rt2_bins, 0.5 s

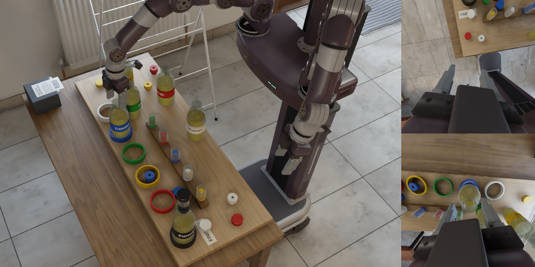R 607 -232 222, 10 2 -100, 24 -97 0, 60. L 305 345 336, 19 -8 -98, -35 -94 1, 60. Base. Camera 985 925 1478, -35 -54 -77, -86 51 4

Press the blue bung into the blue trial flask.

0 96 180 129 131 122 135 93 128 128 128 128 128 128 92 128 128 128
